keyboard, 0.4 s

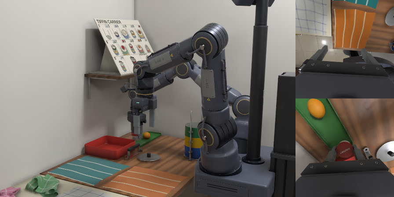R -56 562 1951, 0 100 0, 59 0 -81, 52. L -9 378 1417, 0 100 0, 47 0 88, 110. Base. Camera 625, 0 18 98, 100 -1 0

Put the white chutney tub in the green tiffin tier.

R> d48 r14 s25 x2
